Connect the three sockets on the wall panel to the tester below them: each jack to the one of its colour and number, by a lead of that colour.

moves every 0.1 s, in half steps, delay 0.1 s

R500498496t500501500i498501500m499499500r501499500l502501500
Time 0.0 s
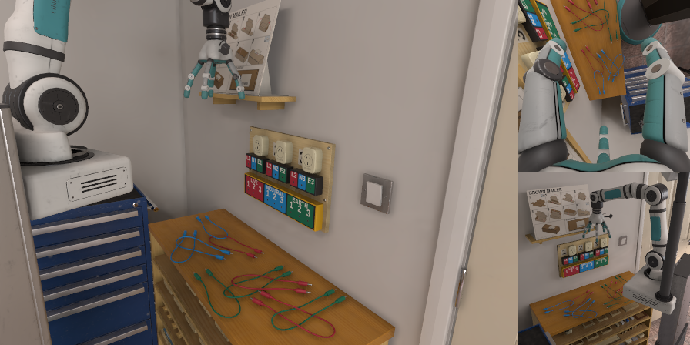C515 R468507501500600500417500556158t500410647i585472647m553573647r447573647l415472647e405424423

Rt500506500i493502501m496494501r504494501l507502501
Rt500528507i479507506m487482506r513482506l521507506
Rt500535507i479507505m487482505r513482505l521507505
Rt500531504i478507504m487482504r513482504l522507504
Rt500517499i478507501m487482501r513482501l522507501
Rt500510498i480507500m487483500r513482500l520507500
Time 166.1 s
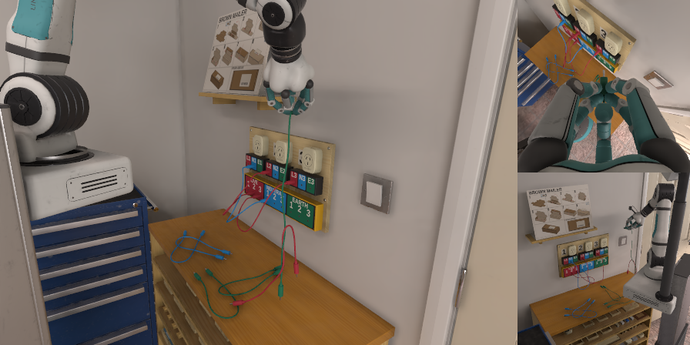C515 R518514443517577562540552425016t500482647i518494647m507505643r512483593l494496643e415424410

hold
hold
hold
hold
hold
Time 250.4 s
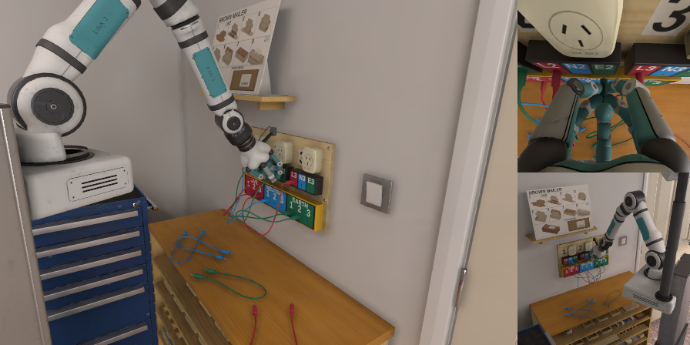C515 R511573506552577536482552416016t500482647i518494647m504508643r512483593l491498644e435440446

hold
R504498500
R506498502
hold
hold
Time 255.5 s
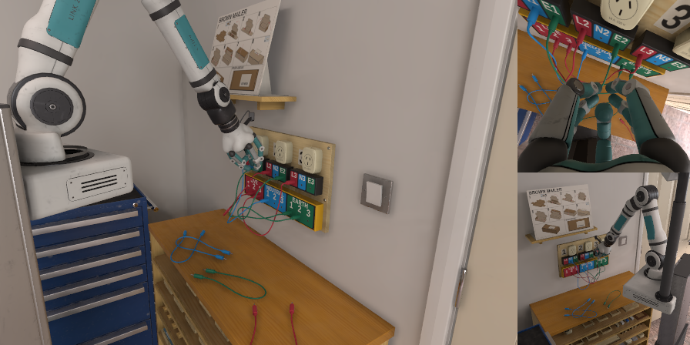C515 R494561495542584535513533407021t500482647i517495647m509514646r512483593l484495647e420428433

R475524480498462494500
R468532474498452496500
R460540468496444498500
R460548466498442500500
R462554466502442504500
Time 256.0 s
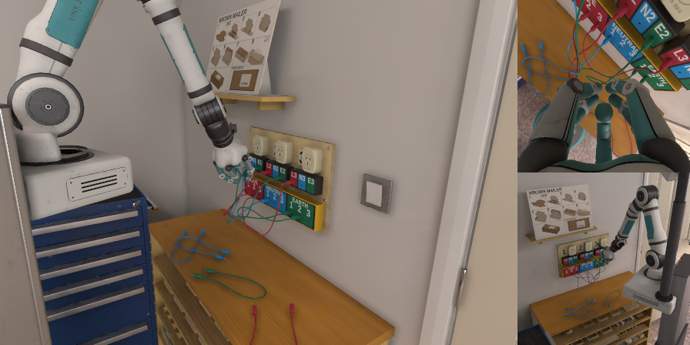C515 R485570489528583548552529420021t500482647i517495647m509514646r512483593l484495647e424429431

R464558466505442510500
R466562468505442514500
R466566468507442516500
R466568470507444518500
R468570470509444519500
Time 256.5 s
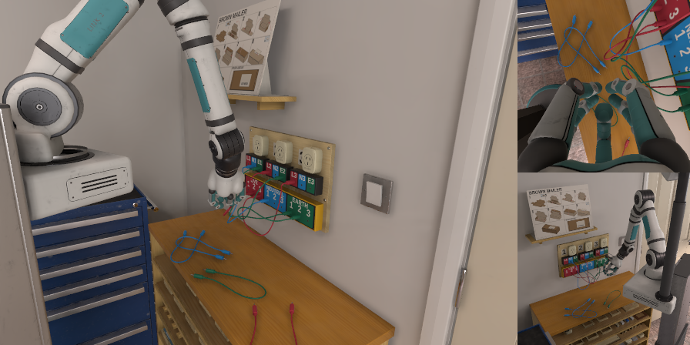C515 R474587481489581557583540460021t500482647i517495647m509514646r512483593l484495647e444440431

R470570472509444519500
R472566474507442518500
R473564478507442516500
R475562482505446514500
R479560485505452512500
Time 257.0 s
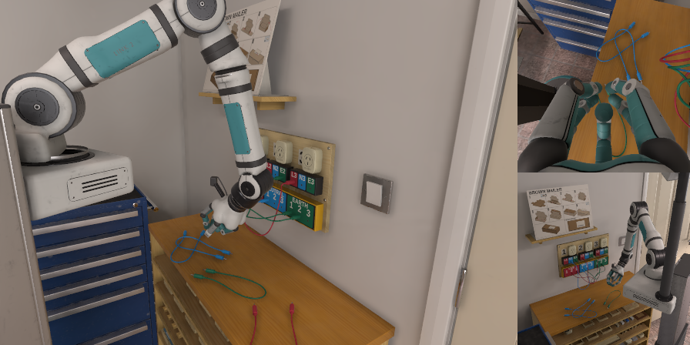C515 R466606474447571545583556510021t500482647i517495647m509514646r512483593l484495647e466463434

R485556491502464508500
R492554497500474504500
R498546498500484502500
R500538500500492502500
R502534502
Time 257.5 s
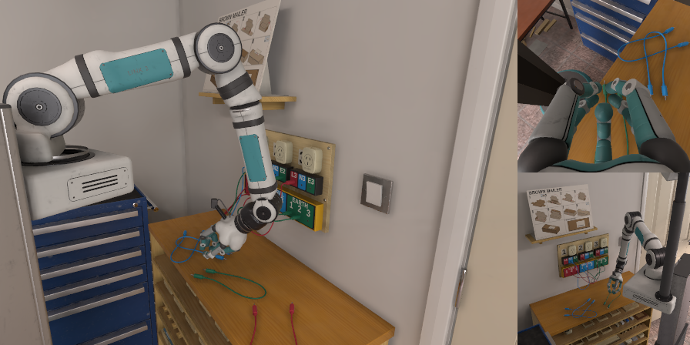C515 R463621472432567530573560532021t500482647i517495647m509514646r512483593l484495647e474482441

R506536504
R515538509
R523540515
R529536518500500498500
R533530520
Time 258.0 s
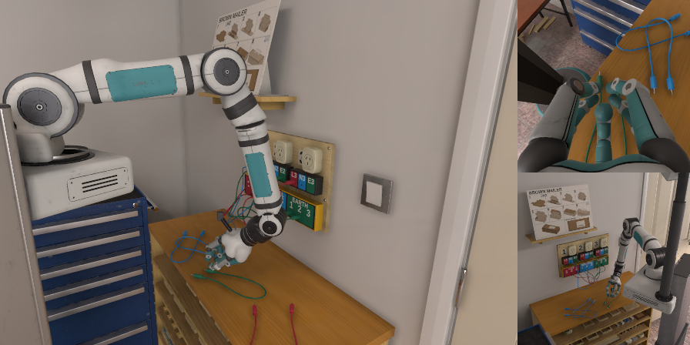C515 R467632474431567529573561532021t500482647i517495647m509514646r512483593l484495647e477493443

R529520518
R521510515
R515504511
R508502505
R504500502
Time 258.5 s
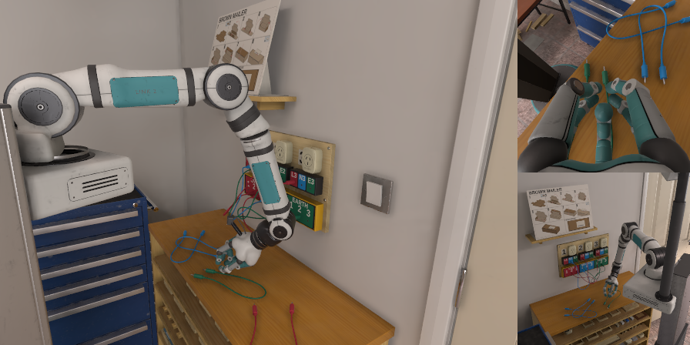C515 R474636479432567529573560532021t500482647i517495647m509514646r512483593l484495647e477501444

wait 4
R498498500
hold
R498498500
hold
hold
R488502505502500500500
R477508509502500502500
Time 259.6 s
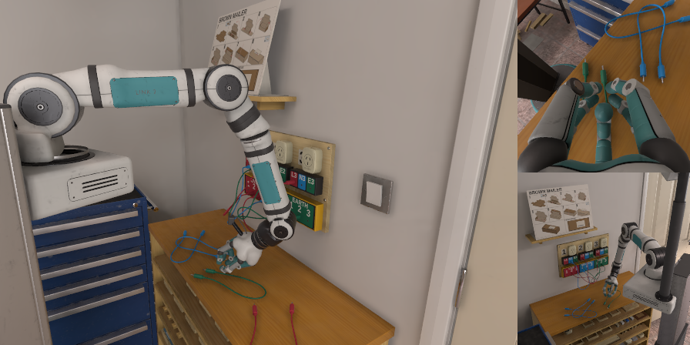C515 R475636479432567529573560532021t500482647i517495647m509514646r512483593l484495647e477502445

R469514512502498504500
R467520514
R473526512502500502500
R484526507
R494524500
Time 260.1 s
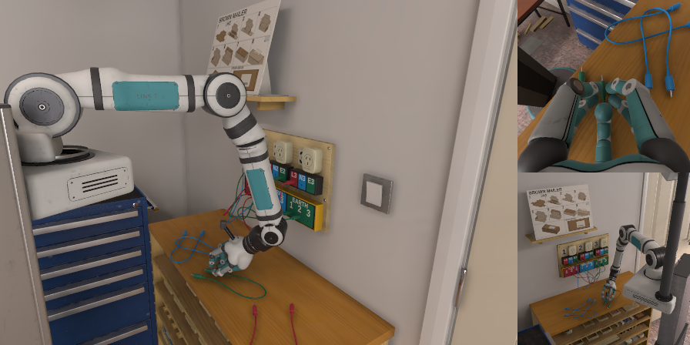C515 R467642483430565530571561534021t500482647i517495647m509514646r512483593l484495647e476506448

R500518498
R500510498
hold
Rm498503502l497504501
Rm497505503l495506501
Rm491495499l507509498
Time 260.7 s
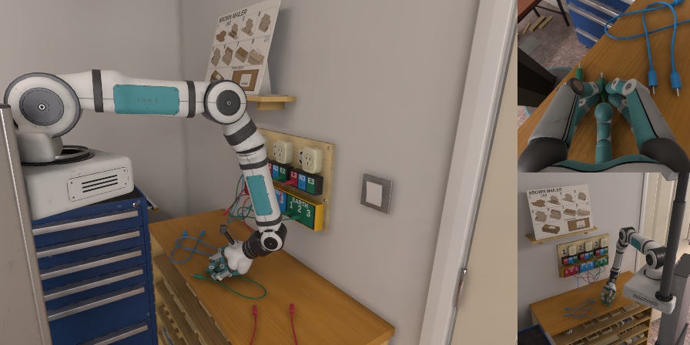C515 R467645483430565530571561534020t500482647i517495647m510511646r512483593l486493646e476510448

Rm486487488l516510489
Rm487489489l514508490
Rm491494492l507505495
Rm491495494l505505496
hold
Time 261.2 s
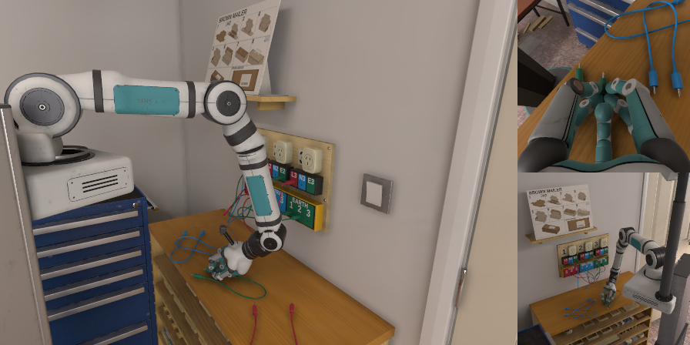C515 R467645483430565530571561534015t500482647i517495647m506506643r512483593l491497644e476510448

hold
hold
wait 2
R498496498
R498494498
R498490500
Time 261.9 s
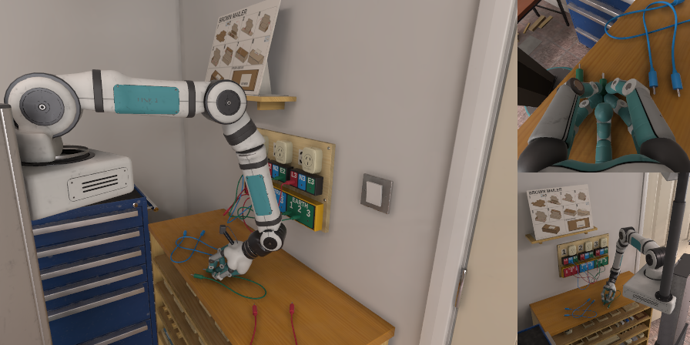C515 R467645483430565530571561534015t500482647i517495647m505507644r512483593l490497644e476510448

R498488500
R498482498
R498476498
R500472498
R498474498
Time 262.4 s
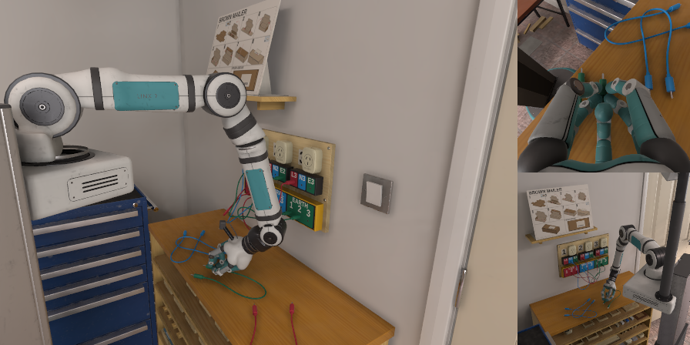C515 R467640483430565530572561534015t500482647i517495647m504507644r512483593l490498644e476506448

R498484498
hold
R498498500
hold
R498498498
R494496494
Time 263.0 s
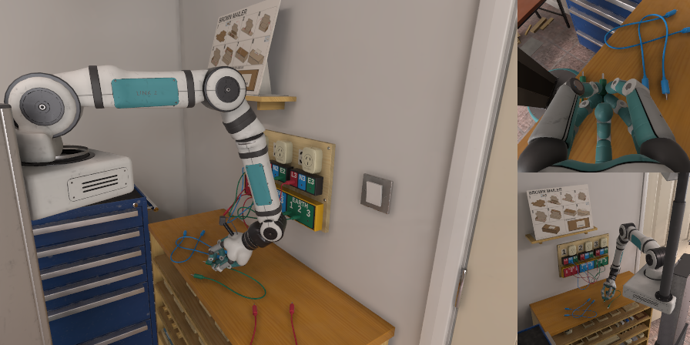C515 R467638483430565530571561534015t500482647i517495647m504507644r512483593l490498644e476502448

R490496493
R485494491
R479492487
R471490480
R460488474500500502500
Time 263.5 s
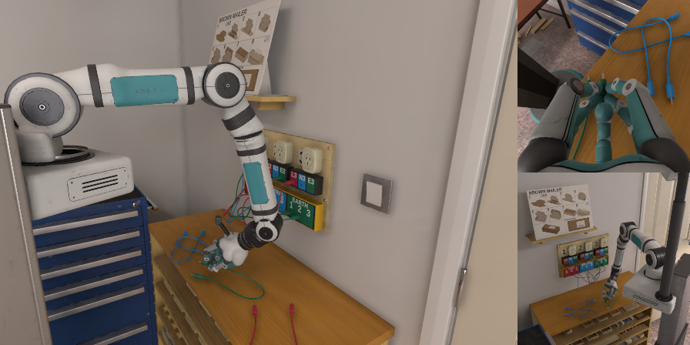C515 R463636480430565530572561534015t500482647i517495647m504507644r512483593l490498644e476500448

R452482471
R452476469
R458466473
R469458480
R481458489498500500500
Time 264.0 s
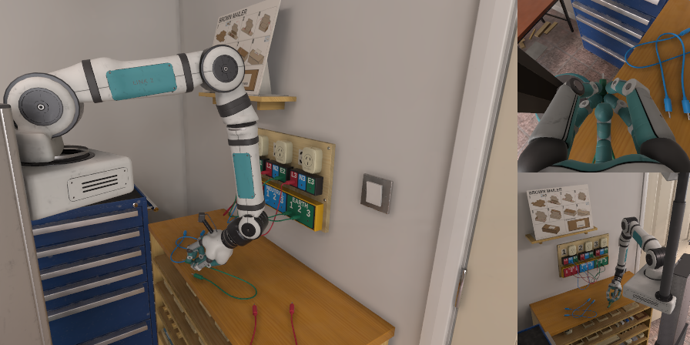C515 R452630473430564530571561534015t500482647i517495647m504507644r512483593l490498644e475492445

R492460495498502500500
R502458496500506500500
R510454493500514500500
R517448487498526500500
R527444482496538498500
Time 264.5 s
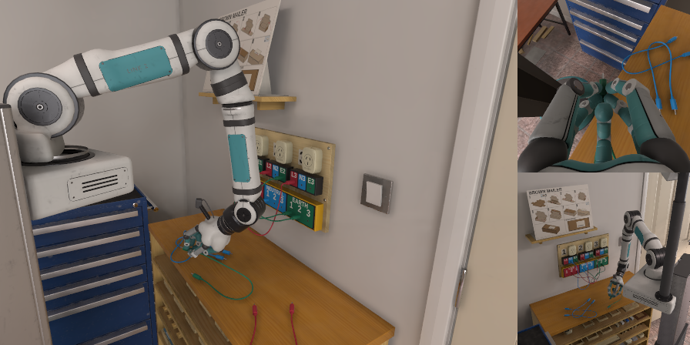C515 R452618472433565535574561527015t500482647i517495647m504507644r512483593l490498644e473479442

R537444480494550498500
R543444477494558498500
R547444477494560496500
R547444477494560496500
R549448479494562496500
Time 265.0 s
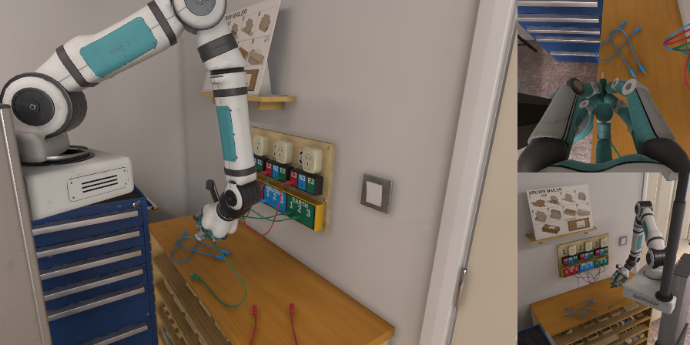C515 R466601466463570561577559479015t500482647i517495647m504507644r512483593l490498644e466459424

R553454481494562496500
R555460483496560498500
R559466484500560498500
R563476488500560498500
R566484492500560498500
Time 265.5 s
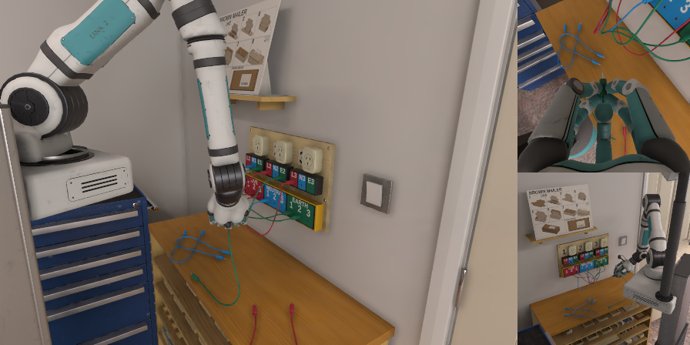C515 R481592462500572569556557440015t500482647i517495647m504507643r512483593l490498644e458449417

R560494494500554498500
R554500499502546498500
R552504501502542498500
R554506503502542498500
R553502507502544496500
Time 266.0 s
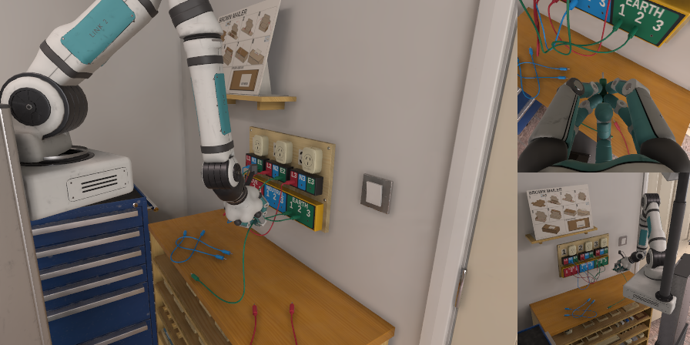C515 R499592462532572562524557422015t500482647i517495647m504507643r512483593l490498644e457447419

R549500509502544496500
R539496512502540496500
R527490516504534494500
R515486517504526494500
R509488515502520496500
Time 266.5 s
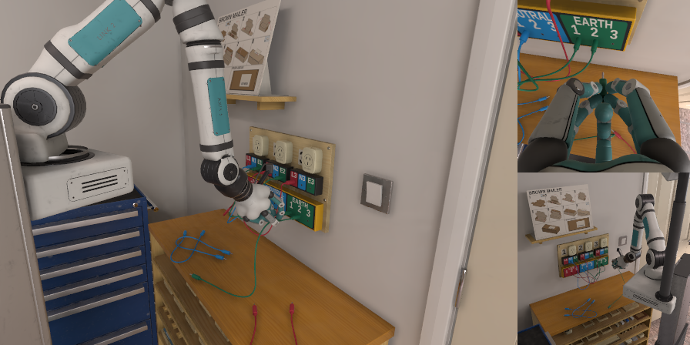C515 R510591465555569548497559420015t500482647i517495647m504507643r512483593l490498644e456448428

R509492517502520496500
R515496521504520494500
R523506521502514496500
R529516516502506498500
R531522512502502498500
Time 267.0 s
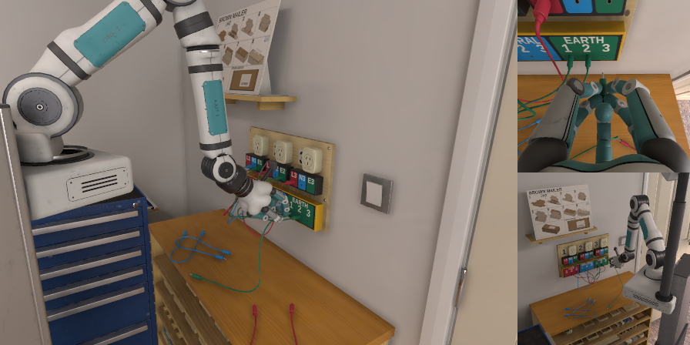C515 R516591470564566540486561422015t500482647i517495647m504507643r512483593l490498644e455450436

R533526512
R533526514
R531522514
R521514509
R510506505
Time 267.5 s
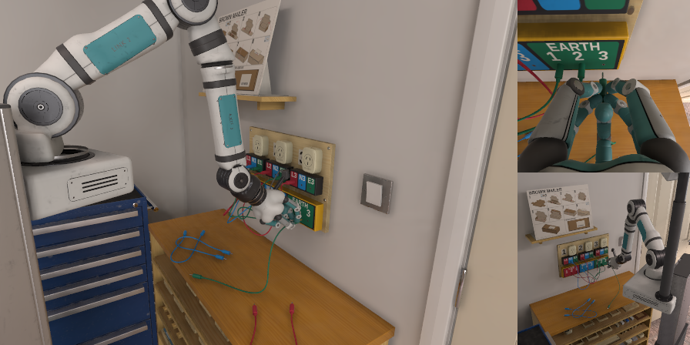C515 R525598474564565540486562423015t500482647i517495647m504507643r512483593l490498644e462459439

hold
hold
hold
R502498500498500502500
R508498501496500504500
R508498503496500504500
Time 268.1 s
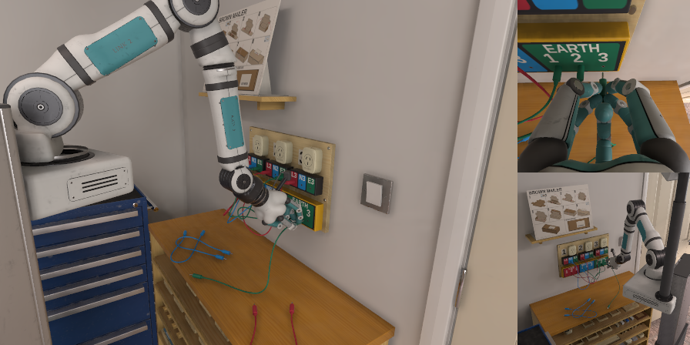C515 R526599475564566540486561422015t500482647i517495647m504507643r512483593l490498644e462459440

R508500503
R508500505
R508498505
R508496505
R506496504
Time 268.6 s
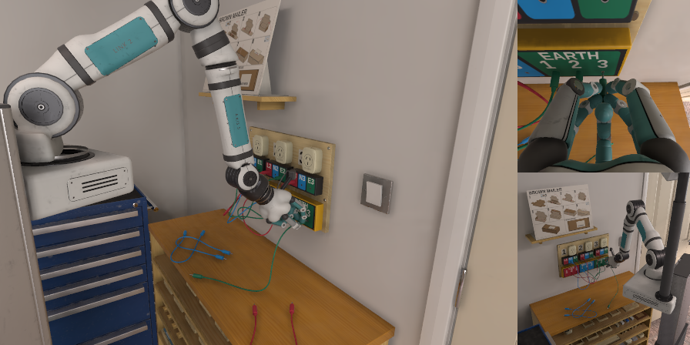C515 R529599476563568539485560421015t500482647i517495647m504507643r512483593l490498644e462459440

R506496504
R506494504500500500500
hold
hold
hold
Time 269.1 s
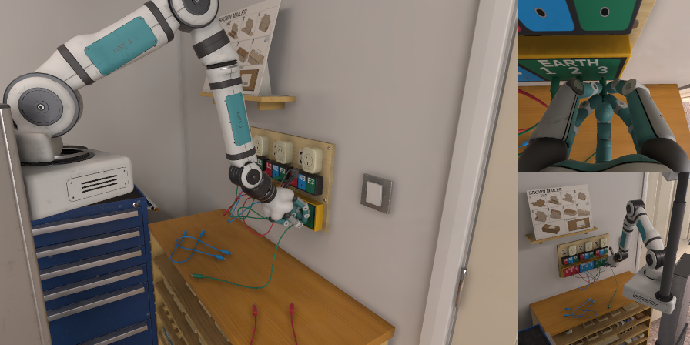C515 R530598478563568539484559421015t500482647i517495647m503508644r512483593l489499644e461459440

hold
R506494504
R512492507
R515492509
R517490511
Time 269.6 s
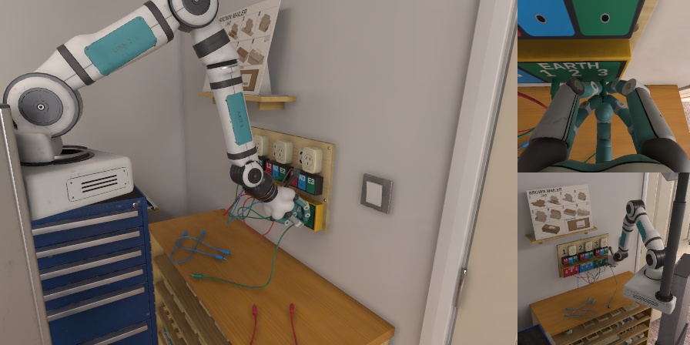C515 R531598478562568538484559421016t500482647i517495647m502509644r512483593l488500644e461459440

R521490511
R523490513l510500495
R525490516m497488494l511498495
R527490516
R525492514m497487494l511498495
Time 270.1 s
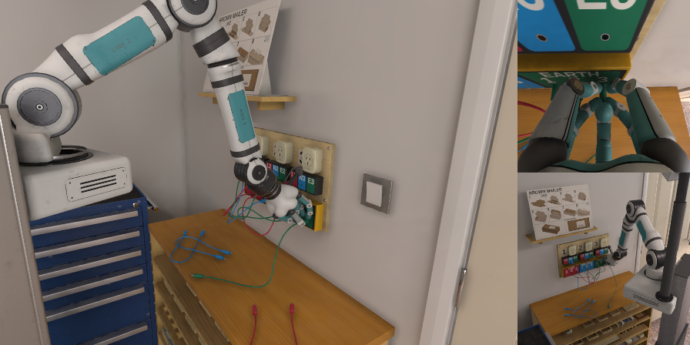C515 R533597479562569538483558421019t500482647i517495647m499514644r512483593l486504644e461459441

R523496513
R512500507
R504502502
R496502498
R494500496
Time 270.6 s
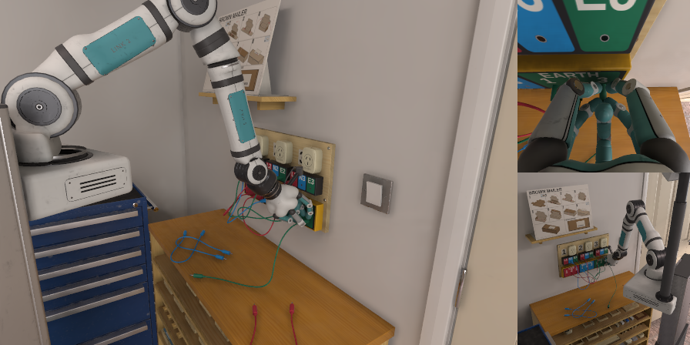C515 R533597479562569538484559421018t500482647i517495647m500513644r512483593l486503644e461459441

R496498496m495490494l509501495
hold
Rm494492494l508504495
R498496500
Rm504505500l493498500
Rm506507501l491497500
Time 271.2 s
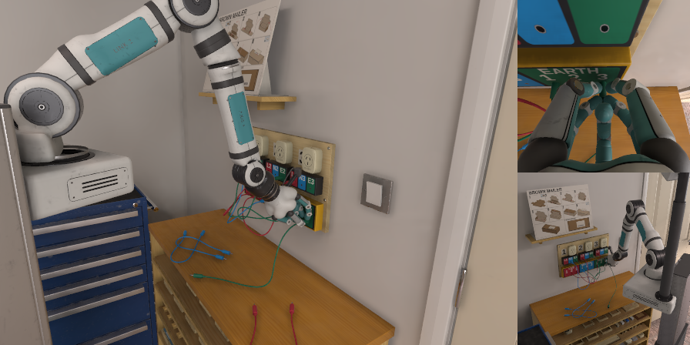C515 R532598479563568539484559421016t500482647i517495647m502510644r512483593l487500644e461459441

Rm506507500l491496500
Rm506506501l496497501
Rm503500502l502498502
Rm502498502l504499502
Rm500497502l504499502
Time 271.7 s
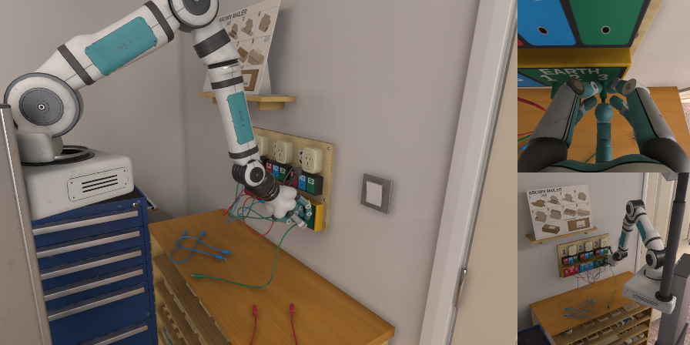C515 R532597479563568539484559421023t500482647i517495647m509517646r512483593l480496646e461459441

Rl503499501
Rm500498500
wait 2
R494494496l501500500
R490490493
R481484487
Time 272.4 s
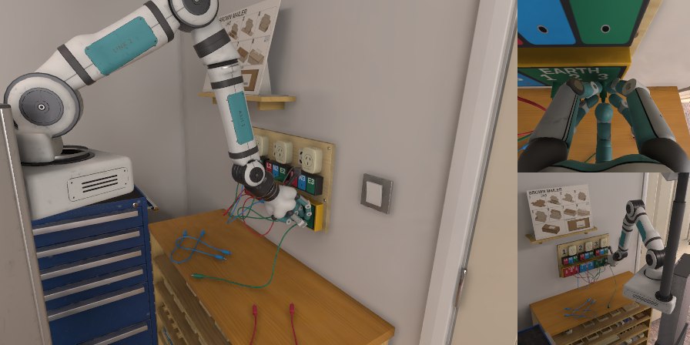C515 R532597479563568539484559421021t500482647i517495647m510514647r512483593l484495647e461459440

R475478484
R465472478
R456472473
R458476473
R462484474
